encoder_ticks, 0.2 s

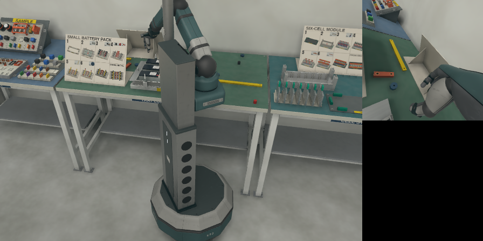R joints -96 44 86 10 10, -34 678 983, -11 4 -99, 3 100 4, 29, tips 15 16 124, 15 78 126, 6 43 74. Torso joints 683. Base. Camera -590 -1243 1947, 30 72 -63, 92 -39 -1
954,2551,3025,2167,2159,29,15,16,124,15,78,126,6,43,74,683,0,0,2048

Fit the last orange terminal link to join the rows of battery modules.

937,2644,2904,2195,2215,30,16,16,124,15,78,126,6,43,73,683,0,0,2048
